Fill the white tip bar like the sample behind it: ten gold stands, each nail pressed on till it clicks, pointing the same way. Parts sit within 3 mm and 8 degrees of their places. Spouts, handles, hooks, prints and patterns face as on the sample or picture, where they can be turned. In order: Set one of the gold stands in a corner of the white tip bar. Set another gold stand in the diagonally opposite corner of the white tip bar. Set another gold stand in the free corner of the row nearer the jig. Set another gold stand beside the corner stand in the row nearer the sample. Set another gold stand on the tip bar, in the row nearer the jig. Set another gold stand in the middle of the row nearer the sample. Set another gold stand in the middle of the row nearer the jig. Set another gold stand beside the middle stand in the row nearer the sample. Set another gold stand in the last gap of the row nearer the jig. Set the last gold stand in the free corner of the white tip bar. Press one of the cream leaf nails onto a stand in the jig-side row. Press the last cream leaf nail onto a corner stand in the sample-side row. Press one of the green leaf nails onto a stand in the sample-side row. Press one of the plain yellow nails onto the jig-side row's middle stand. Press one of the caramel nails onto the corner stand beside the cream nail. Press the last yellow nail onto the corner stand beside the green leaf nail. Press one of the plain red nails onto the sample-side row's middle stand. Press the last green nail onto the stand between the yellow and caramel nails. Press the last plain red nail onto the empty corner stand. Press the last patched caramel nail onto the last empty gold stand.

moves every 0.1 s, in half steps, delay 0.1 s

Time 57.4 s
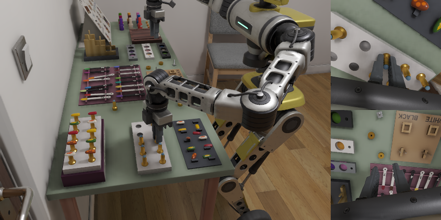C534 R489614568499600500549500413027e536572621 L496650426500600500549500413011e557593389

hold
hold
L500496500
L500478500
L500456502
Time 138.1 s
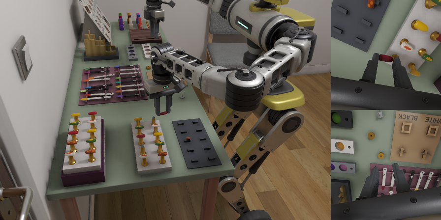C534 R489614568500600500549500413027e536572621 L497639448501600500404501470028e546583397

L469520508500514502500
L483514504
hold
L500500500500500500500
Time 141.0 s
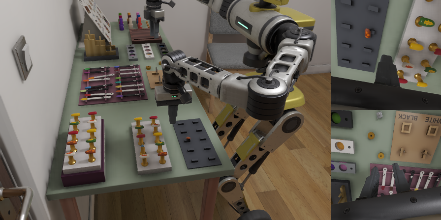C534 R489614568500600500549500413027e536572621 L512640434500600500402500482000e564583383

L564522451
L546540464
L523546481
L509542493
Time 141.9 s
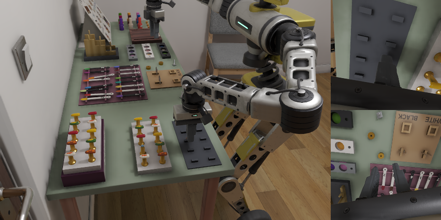C534 R489614568500600500549500413027e536572621 L523650425500600500402500482000e576586378

L502514502e498496500
L500516502
L498514502
L499510508
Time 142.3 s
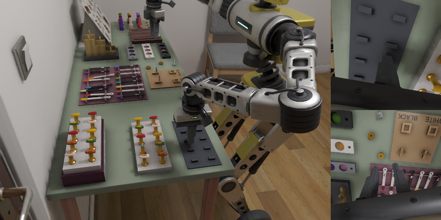C534 R489614568500600500549500413027e536572621 L523652426500600500402500482000e575586378

L498504514
L497500518
L497498518
L499492510
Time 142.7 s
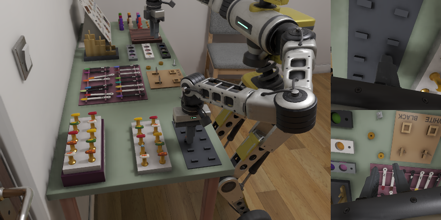C534 R489614568500600500549500413027e536572621 L522653428500600500402500482000e573586379

L500484500
L501478496
L500476498
L500484500
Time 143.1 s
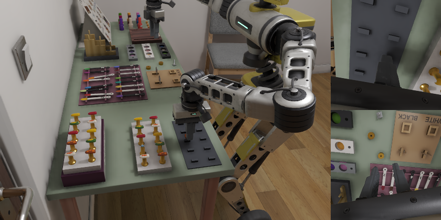C534 R489614568500600500549500413027e536572621 L522650429500600500402500482000e573586379

hold
hold
L495494520
L492490539500500500527
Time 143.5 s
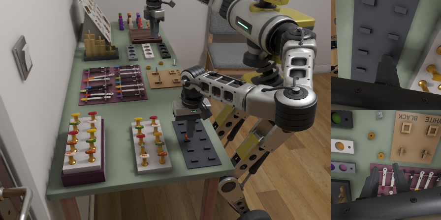C534 R489614568500600500549500413027e536572621 L522648429500600500402500482000e573585379

L492502539
L496518528
L498516514
L499506504
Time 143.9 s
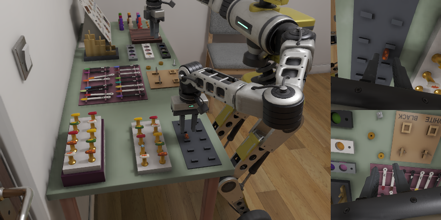C534 R489614568500600500549500413027e536572621 L521649437500600499402500482027e566587382

hold
hold
L500512500
L500524500
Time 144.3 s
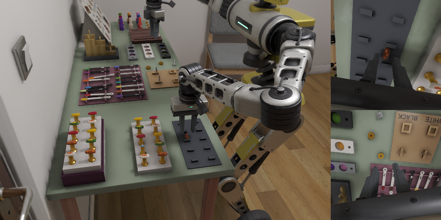C534 R489614568500600500549500413027e536572621 L521650437500600500402500482027e566587382

L500528500
L500524500
L500516500
L500508500500500500473
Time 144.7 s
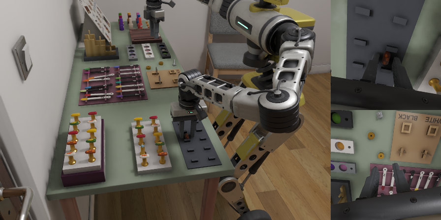C534 R489614568500600500549500413027e536572621 L521655437500600500402500482027e566589382

hold
hold
hold
L500496500500502500500
L498476498500516500500
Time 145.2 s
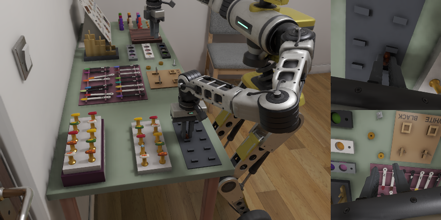C534 R489614568500600500549500413027e536572621 L521655437500600500402500482012e566589383

L495450495500534500500
L483432490500554500500
L470430482500570500500
L456446469500576500500e492466501
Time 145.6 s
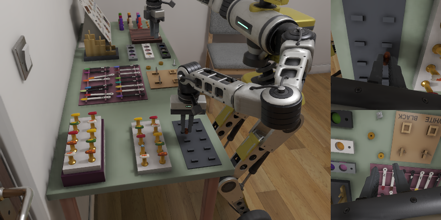C534 R489614568500600500549500413027e536572621 L518644435500600500401500513012e566584382

L447466464500578500500
L441484461500578500500
L439496459500578500500
L436500456500578500500
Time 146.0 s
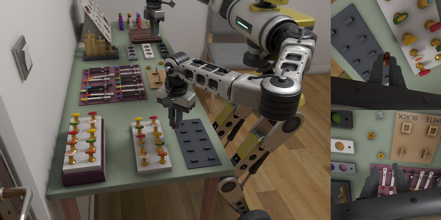C534 R489614568500600500549500413027e536572621 L507638427501600500424500565012e563580383

L432502454500578500500
L428504451500576502500
L426508449500566502500
L443516460500542502500
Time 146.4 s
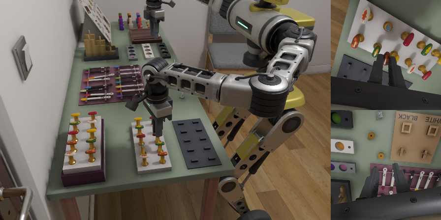C534 R489614568500600500549500413027e536572621 L492638417501600500470500595012e556581388

L463520475
L484514488
L494506497
hold
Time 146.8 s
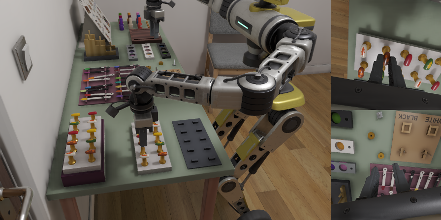C534 R489614568500600500549500413027e536572621 L485641412500600500482500598012e553582390

hold
L502508500e502496498
L502516500
L500518500
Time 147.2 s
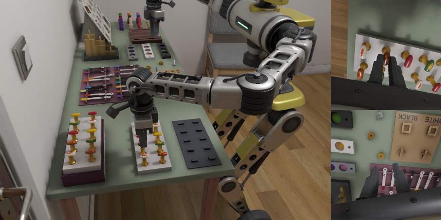C534 R489614568500600500549500413027e536572621 L485643412500600500482500598012e553582390

L500520500
L500522500
L500530500
L502536500
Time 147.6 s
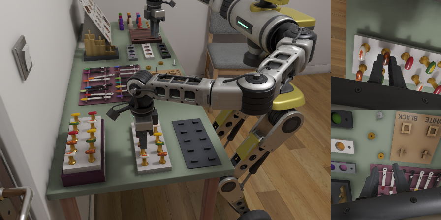C534 R490614568500600500549500413027e536572621 L485644412499600500482500598012e553583390

L502542498
hold
L502542500
hold
hold
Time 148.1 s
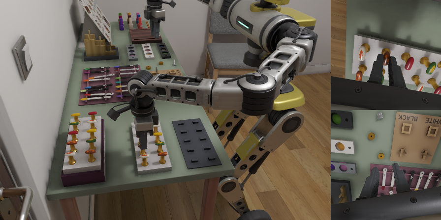C534 R490614568500600500549500413027e536572621 L485644412499600500482500598012e553583390

L502522500
L502506500501502496513
L500502500
hold
L500496500
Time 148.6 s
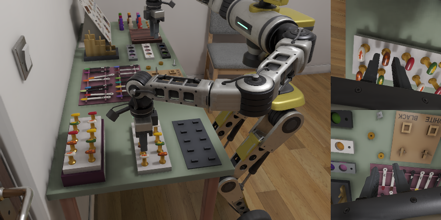C534 R489614568500600500549500413027e536572621 L485645412500600500483500598025e553583390

L500494500
L500472500
L504446501
L527426506
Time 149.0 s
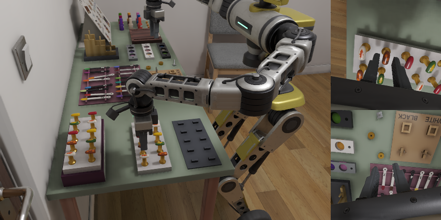C534 R489614568500600500549500413027e536572621 L485642412500600500483500598025e553582390

L555422510500500500535e539464469
L579434513e556466464
L595450516
L603462517
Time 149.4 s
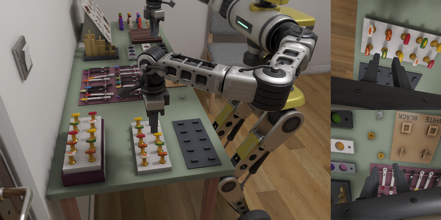C534 R489614568500600500549500413027e536572621 L498625415500600500482500598025e565575382

L602462519
L600464518
L596466518
L577474513
